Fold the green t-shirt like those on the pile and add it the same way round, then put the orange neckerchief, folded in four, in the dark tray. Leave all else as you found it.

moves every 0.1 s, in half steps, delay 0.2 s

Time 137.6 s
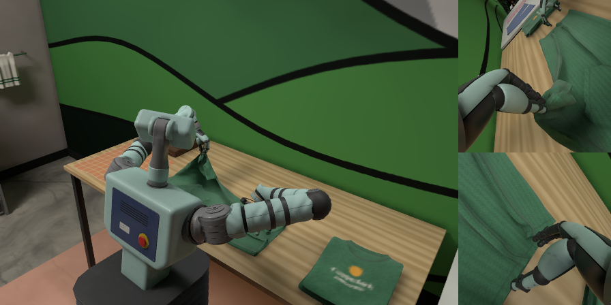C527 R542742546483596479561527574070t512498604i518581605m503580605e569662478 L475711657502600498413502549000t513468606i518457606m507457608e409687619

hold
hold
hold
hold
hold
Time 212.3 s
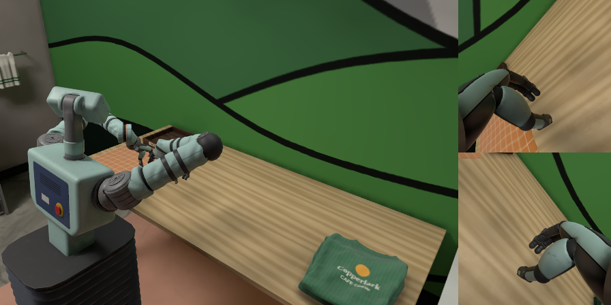C527 R448708591498600497559504580035t513515604i518563605m503564605e480634521 L406708621498600497441496420036t513485604i518437605m504437605e335658651

B500567500
B500565500
B500564500
B500562500
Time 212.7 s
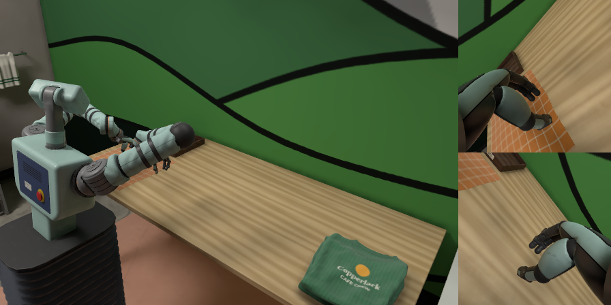C527 R425708610498600497559504580035t513515604i518563605m503564605e457634540 L383708641498600497441496420036t513485604i518437605m504437605e312658670

B500559500
B500557500
B500555500
B500552500
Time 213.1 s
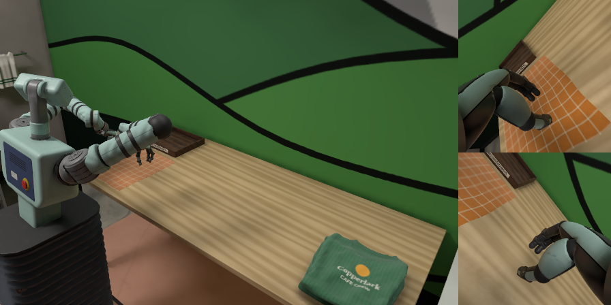C527 R406708625498600497559504580035t513515604i518563605m503564605e441634553 L364708656498600497441496420036t513485604i518437605m504437605e296658683

B500550500
B500547500
B500544500
B500541500
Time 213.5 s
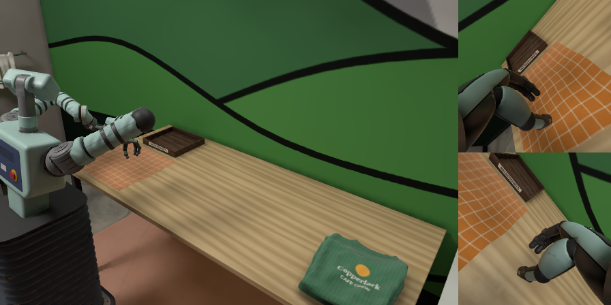C527 R387708641498600497559504580035t513515604i518563605m503564605e419634571 L344708672498600497441496420036t513485604i518437605m504437605e274658702

B500538500
B500535500
B500531500
B500528500
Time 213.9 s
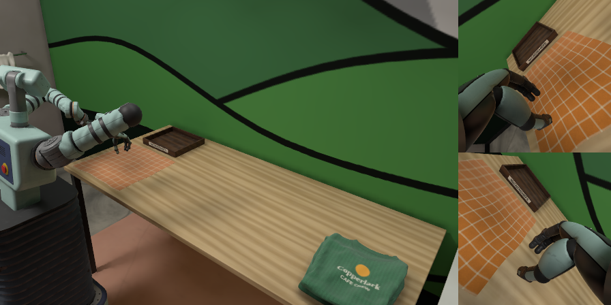C527 R375708651498600497559504580035t513515604i518563605m503564605e409634580 L332708682498600497441496420036t513485604i518437605m504437605e263658710

B500525500
B500521499
B500517500
B500514500
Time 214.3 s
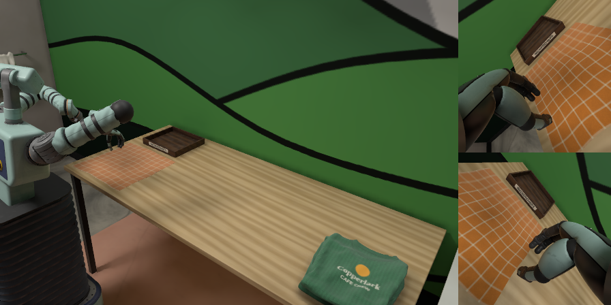C527 R364708660498600497559504580035t513515604i518563605m503564605e397634589 L322708690498600497441496420036t513485604i518437605m504437605e252658720

B500510500
B500506500
hold
hold
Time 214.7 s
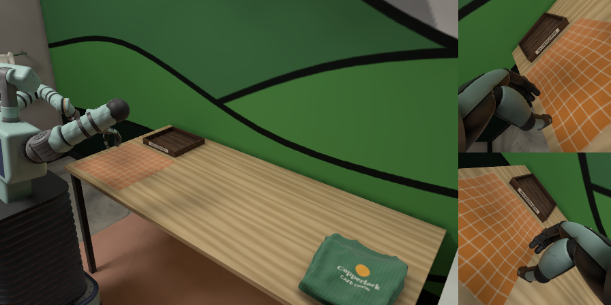C527 R361708663498600497559504580035t513515604i518563605m503564605e394634592 L319708693498600497441496420036t513485604i518437605m504437605e248658723

R515502501 L504502509
R527506509 L506506526
R533510513502500499500 L507510534502500499500
R536512514 L506514538
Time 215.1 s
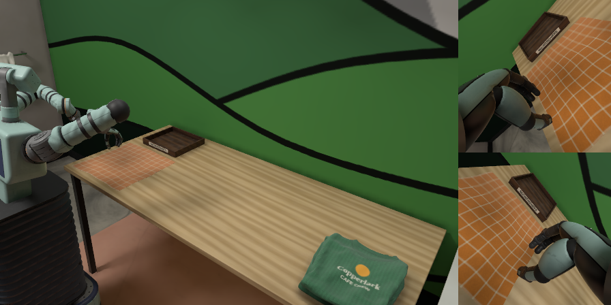C527 R363708663498600497559504580035t513515604i518563605m503564605e394634592 L320708695498600497441496420036t513485604i518437605m504437605e247658723

R541516516 L507518540
R543520516502500499500 L508520542501500497500
R543522516 L510522541503500497500
R543524516503500497500 L510526541
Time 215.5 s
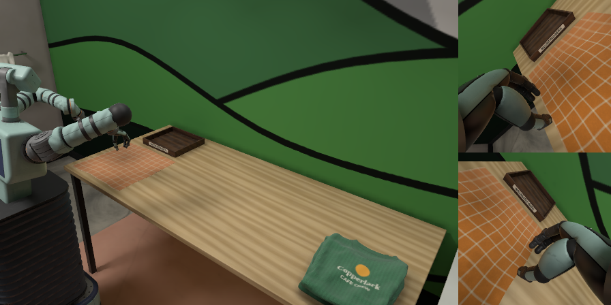C527 R373713667498600498559503580035t513515604i518563605m503564605e396639590 L322713705498600497441497420036t513485604i518437605m504437605e243665724

R543528516 L510530541
R541532516 L508530542
R536534516502502499500 L509532539504500499500
R534534515504500499500 L507536536
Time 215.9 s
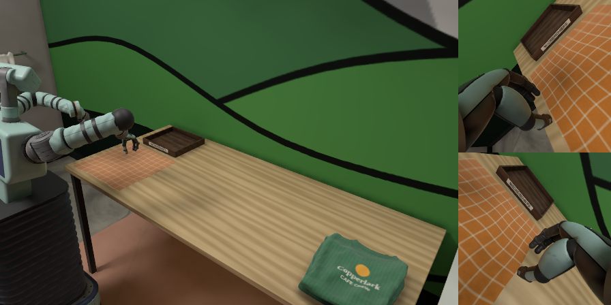C527 R383720671499600498559502580035t513515604i518563605m503564605e398644591 L324720715499600498440498420036t513485604i518437605m504437605e241671724

R533536513504500499500 L506536532503500497500
R530538512 L507536529
R526538511 L506536526
R523536510504500499500 L505538524502500499500
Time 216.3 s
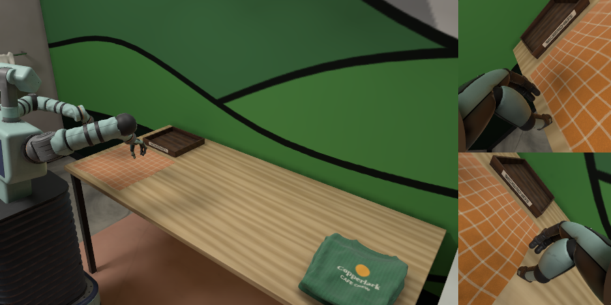C527 R390728674500600500560500580035t513515604i518563605m503564605e399649592 L326728722500600500440500420036t513485604i518437605m504437605e240676724

R521536509 L505538519504500499500
R516538509 L504538516
R511538506501500497500 L503536514501500497500
R510536505 L502534512
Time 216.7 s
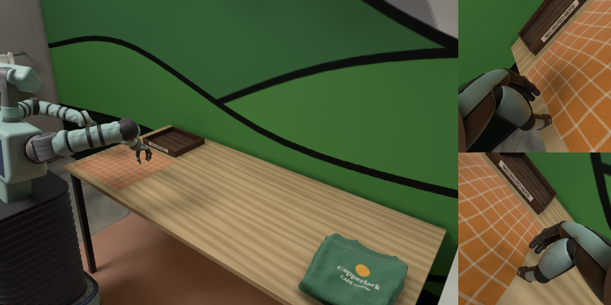C527 R395737677500600501560499580035t513515604i518563605m503564605e400656594 L328737728500600501440501420036t513485604i518437605m504437605e240682723

R508530505 L501530508
R505526502502500499500 L500526504502500499500
R502514499 L499514503
hold
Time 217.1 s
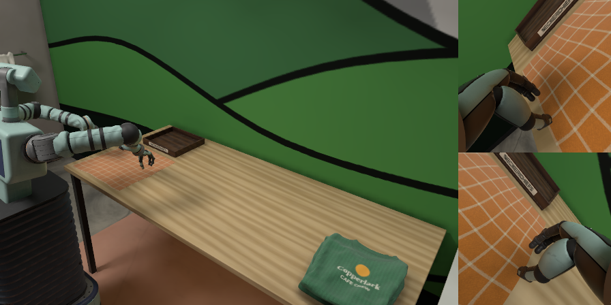C527 R398745679501600501560498580035t513515604i518563605m503564605e400662597 L329745730501600501440502420036t513485604i518437605m504437605e241687722

hold
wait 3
R498496501
hold
hold
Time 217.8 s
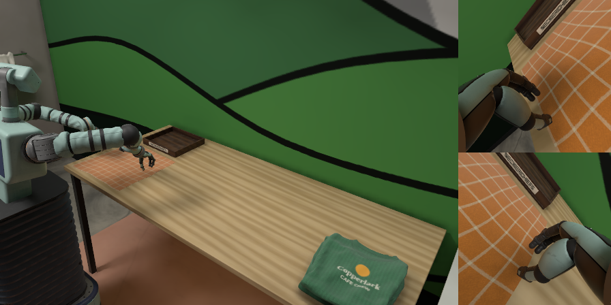C527 R398746679501600502560498580035t513515604i518563605m503564605e400663597 L329746731501600502440502420036t513485604i518437605m504437605e241688722

hold
R497500499 L499500498
R497506499 L499506498
R499510498 L499510498
R499510498 L499510498
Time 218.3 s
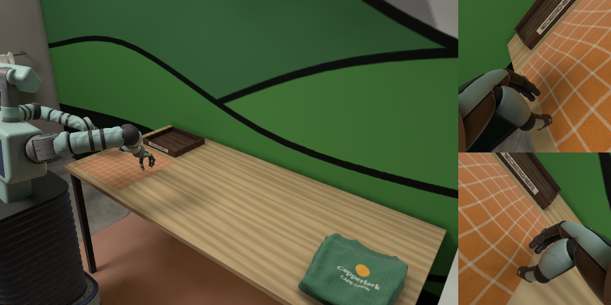C527 R398747679501600502560498580035t513515604i518563605m503564605e400664598 L329747731501600502440502420036t513485604i518437605m504437605e241688722

R497512499502500499500 L497512499502500499500
R497512499 L497514497
R497512499 L497514497
R497514497 L499512498
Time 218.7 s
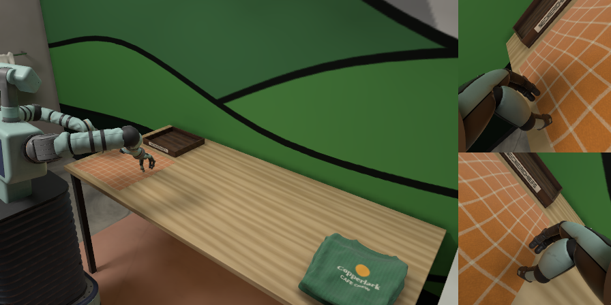C527 R398750679501600502560497580035t513515604i518563605m503564605e400666598 L329750731501600502440503420036t513485604i518437605m504437605e241690722

R499514498 L500512500
R499510498 L497512499
R497508499 L497510499
R497506499 L497506499
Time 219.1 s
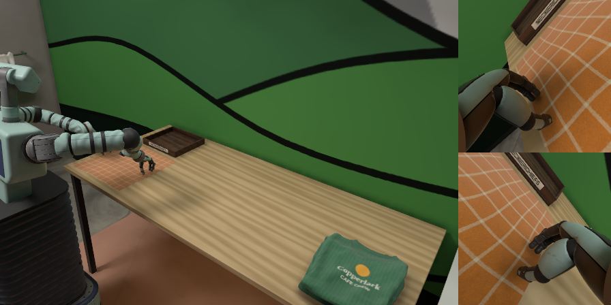C527 R398754679501600503560497580035t513515604i518563605m503564605e399669599 L329754731501600503440503420036t513485604i518437605m504437605e241693721

R499502498
L499500498
hold
hold
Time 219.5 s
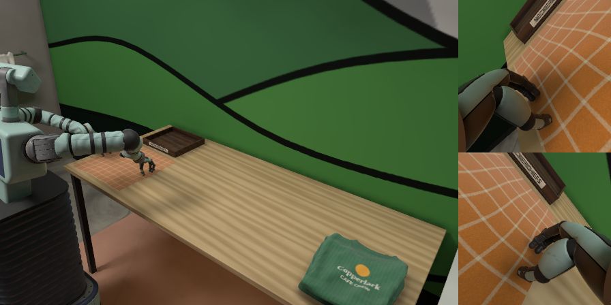C527 R398755679501600503560497580035t513516604i518563605m503564605e399670599 L328755731501600503440503420035t513485604i518437605m504437605e241693721

Rt500502500i500498500m500497500 Lt500498500i500503500m500503500
Rt500504500i500495500m500495500 Lt500496500i500505500m500505500
Rm500495500 Li500505500
Rt500504500i500495500m500495500 Lt500496500i500505500m500505500
Rt500504500i500495500m500495500 Lt500496500i500505500m500505500
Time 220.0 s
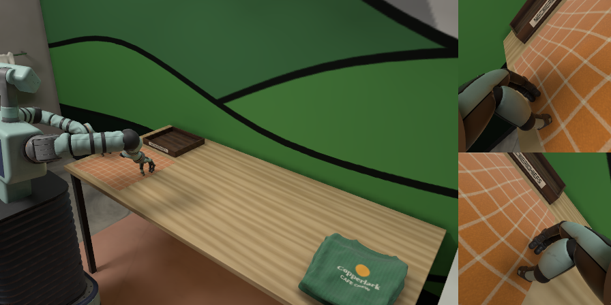C527 R398755679501600503560497580032t513516604i518561605m503561605e399670599 L328755731501600502440503420032t513484604i518439605m504440605e242693721

Ri500495500m500495500 Lt500496500i500505500m500505500
Rt500504500i500495500m500495500 Lt500496500i500505500m500505500
Rt500504500i500495500m500495500 Lt500496500i500505500m500505500
Rt500504500i500495500m500495500 Lt500496500i500506500m500505500
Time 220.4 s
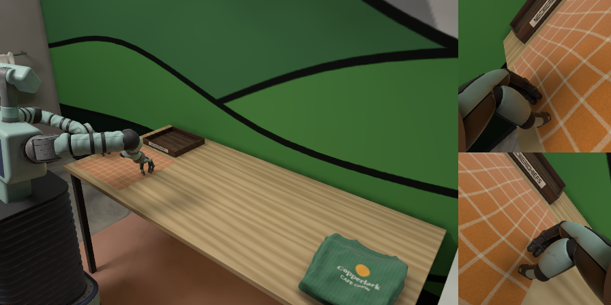C527 R398755679501600503560497580023t513520604i518555605m503555605e399670599 L328755731501600502440503420023t513481604i518445605m504446605e242693721

Rt500505500i500495500m500494500 Lt500495500i500506500m500505500
Rt500505500i500495500m500494500 Lt500495500i500506500m500505500
Rt500505500i500495500m500494500 Lt500495500i500506500m500505500
Rt500505500i500494500m500494500 Lt500495500i500506499m500505500
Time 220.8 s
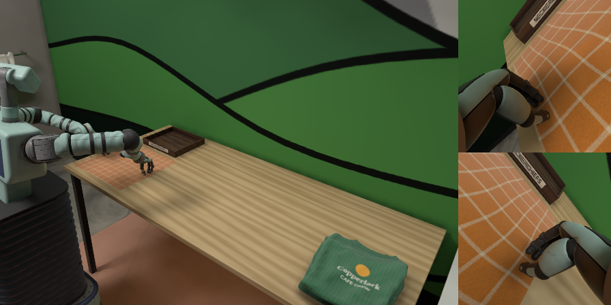C527 R398755679501600503560497580013t513523604i518549605m503549606e399670599 L329755731501600502440503420013t513477604i518452606m504452605e242693721

R499502498t500506499i500494499m500494499 Lt500495500i500507498m500505500
Rt500507499i500494498m500494499 Lt500494500m500505500
Lt500494500m500505500
Rt499506500 Lt500494500
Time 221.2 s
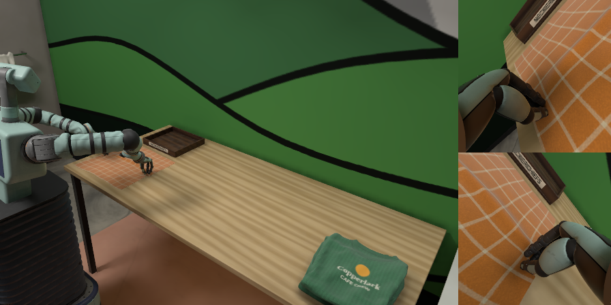C527 R398755679501600503560497580004t513526605i518543606m503543606e399670599 L328755731501600502440503420002t513472605i518459605m504458606e242693721

Ri500499500 Lt500493500
Rt500506500 Lt500492499
Rt500507500 Lt500491499
Rt500507499 Lt500491497m500502498
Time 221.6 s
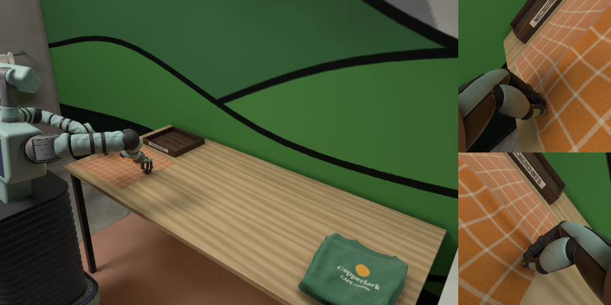C527 R398755679501600503560497580000t513531605i518540605m503539605e399670599 L329755731501600503440503420000t513469606i518460605m504462606e242693721

Rt500509499 Lt501484494i498507497m500505497
Rt501511496i499495498m501497499 Lt502475490i498513494m501507496
Rt502518492i498490495m501494497 Lt503475490i498515493m501507496
Rt503525489i497484492m501492495
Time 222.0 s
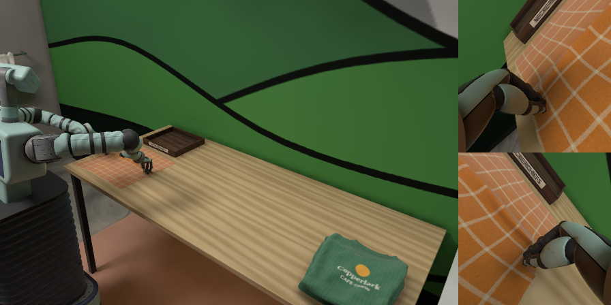C527 R398755679501600503560497580000t513533606i519541605m503539605e399670599 L328755731501600503440503420000t512465605i518459605m503462605e242693720

Rm501493496
hold
hold
Rt503521491
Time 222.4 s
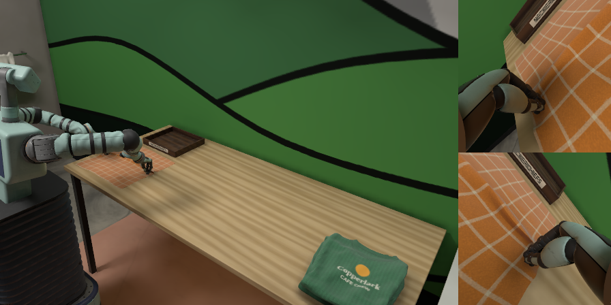C527 R398755679501600503560497580000t512538604i518541605m504537605e399670599 L329755731501600503440503420000t511462605i518458605m503463605e242693720

hold
R499490498t503516493i498489495m501498498 L497488499t503483493i499511495m501502498
R499472498498500501500t501496500i500506501m499514502 L498470501498500501500t502504500i500493501m499488502
R500466500t501475501i501527502m499534503 L500466500t502523501i501474501m499469502
Rt501465500i501530500m499536501 L499480498t501534500i500470500m500469501
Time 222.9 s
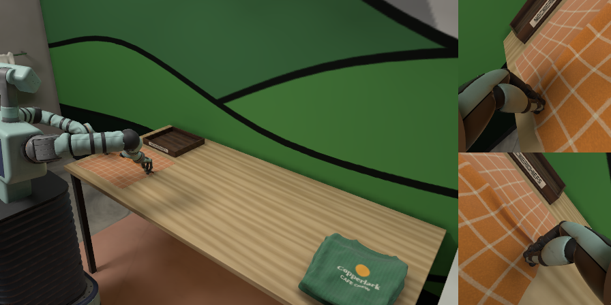C527 R398754679501600503560497580000t512539604i518541605m503537605e399669599 L328754731501600503440503420000t511461605i518459605m503462605e241693721

R499492498498500501500i499521499m501523498 L502492499t500531499i499475499m501479499
R500494500t500483499i499513498m501510498 L503494501i499486498m501487498
R501494502i499507499m501504499 L501494502498502501500i499494499
L501496502
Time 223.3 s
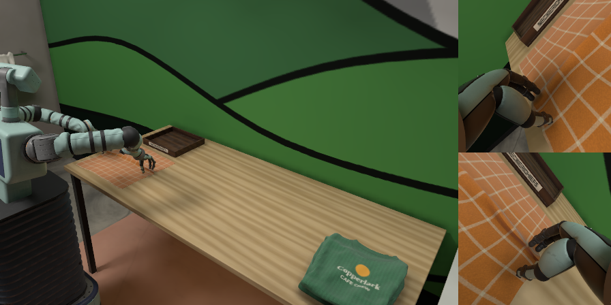C527 R398750679501600501560499580048t513510605i519569606m503572606e399666599 L329750731501600502440502420046t513489605i519430606m503432606e241691721

R500494500500502500500 L501496502
R500494500 L501494502
R501494502 L503494501
R503494501498500501500 L503494501498500501500
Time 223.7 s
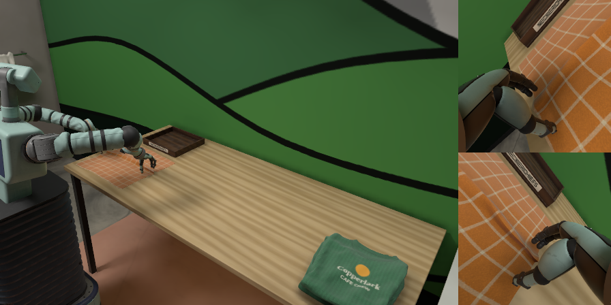C527 R398750680500600501560499580060t513503605i518576605m504576605e399666599 L329750732501600501440501420060t513497604i518424605m503425605e242690721

L501494502
R500496500 L501494502
R500496500 L501494502
R500494500
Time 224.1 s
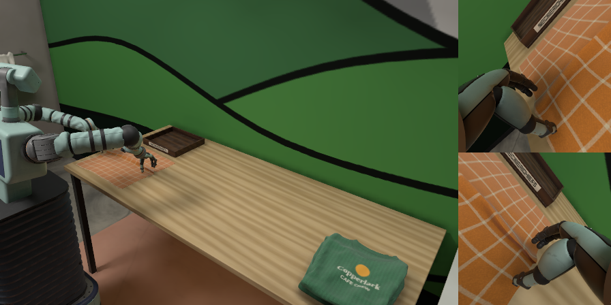C527 R399749680500600500560500580060t513503605i518576605m504576605e399665600 L330749733500600500440500420060t513497604i518424605m503425605e242690722

R500494500 L500496500499500503500
R500496500499500503500 L501496502
R500496500
L499496498
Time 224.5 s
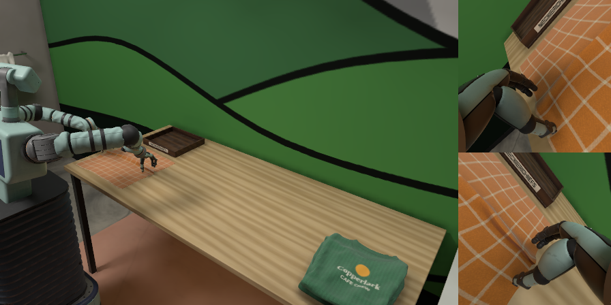C527 R399749681500600500560500580060t513503605i518576605m504576605e399665600 L330749733499600499440499420060t513497604i518424605m503425605e243689722

hold
L499496498
hold
R499500498 L499498498
R499502498 L499502498
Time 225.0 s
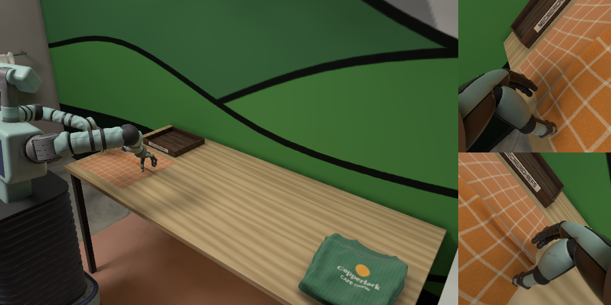C527 R399748681499600499560501580060t513503605i518576605m504576605e399665600 L331748733499600499440499420060t513497604i518424605m503425605e243689722

R497506499 L499506498
R497508497501502497500 L499508498502500499500
R499508496 L499508498
R497508499 L499508498
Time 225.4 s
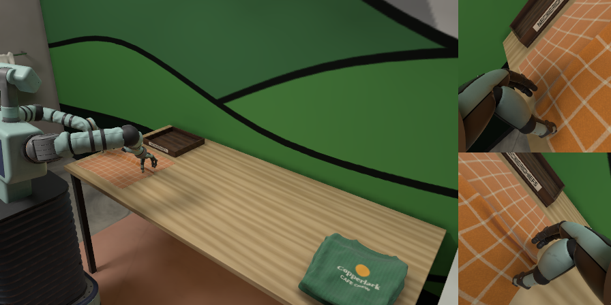C527 R399750681500600500561501579060t513503605i518576605m504576605e399666600 L331750734499600500440499420060t513497604i518424605m503425605e243690721

R497510499 L499510498501500497500
R499510496 L499512498
R499510496 L499510498
R497510497 L500508500
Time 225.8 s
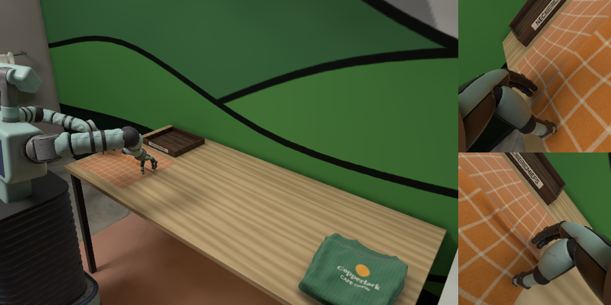C527 R399753681500600500561500579060t513503605i518576605m504576605e399667601 L331753733500600500440500420060t513497604i518424605m503425605e243691721

R497508497502500499500 L500508500e506500500
R499504498 L499506498
R499504498 L499502498
L499502498m501499500
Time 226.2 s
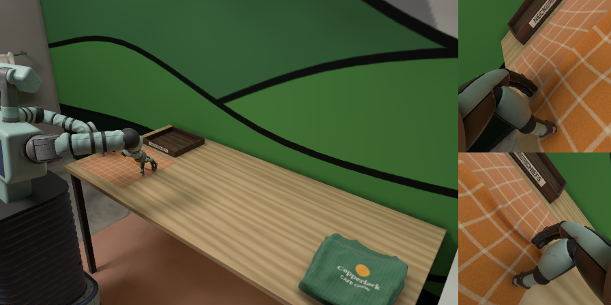C527 R399755681500600501561499579060t513503605i518576605m504576605e399670601 L331755734500600501440501420060t513497604i518424605m503425605e244693721

L499502498500500500500
hold
Rt500500499
Rt500504500i500495500m500495500 Lt500493500i500505500m500505500
Rt500510500i500490500
Rt500506500i500495500 Li500505500
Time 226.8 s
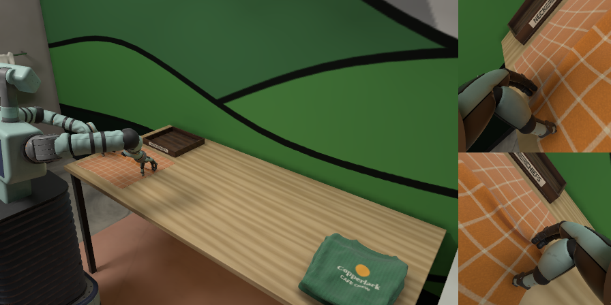C527 R399755681500600501561499579060t513503605i518576605m504576605e399670601 L331755734500600501440501420060t513497604i518424605m504424605e244693721

Ri500496500m500495500 Lt500494500i500505500m500505500
Rt500505500i500497500m500495500 Lt500494500i500505500m500505500
Rm500495500
Rt500505500i500497500 Lt501495500m500501500
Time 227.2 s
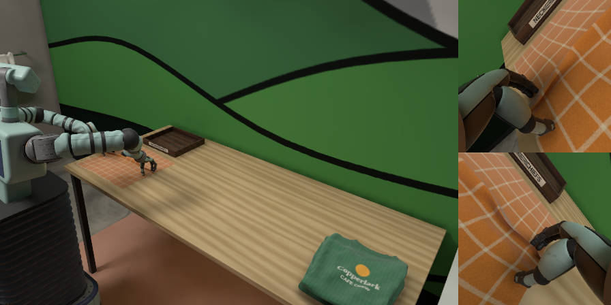C527 R399755681500600501561499579049t512507604i518569605m504570605e399670601 L331755733500600501440501420049t512492604i518431605m504430605e244693721

Rm500499500 Lt501487499i500507499m500503500
Rt501513499i500492499m500497500 Lt502480497i500512498m500506499
Rt502520497i499487498m500494499 Lt502479496i500513498m500507499
Rt502521496i499486497m500493498 Lt501488498m500506499
